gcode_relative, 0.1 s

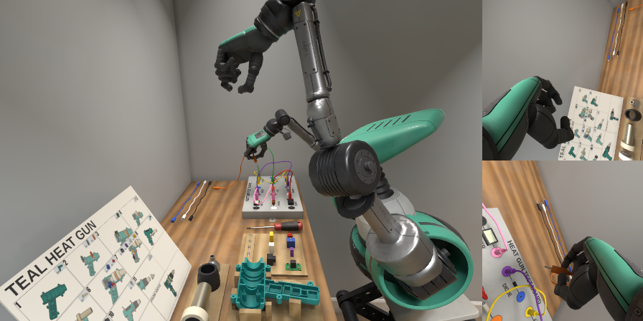R 473 -448 197, 18 -36 -92, 92 40 3, 1, tips 17 35 106, 18 57 108, 7 45 63, -10 43 56, -22 42 51. L 479 134 508, 34 20 -92, -72 68 -12, 13, tips 17 -27 107, 17 -66 107, 6 -44 75, -10 -40 66, -21 -39 59. Base. Camera 403 765 536, 10 -96 -27, -99 -9 -5

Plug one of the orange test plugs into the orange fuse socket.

T1 G91 G1 X-7.5 Y-19.6 Z-10.9 A-2.3 B-1.5 C0.6 S0.0
T1 M100 (thumb) 0.3 -1.0 1.1
T2 G91 G1 X0.0 Y0.0 Z0.0 A0.0 B0.0 C0.0 S12.5
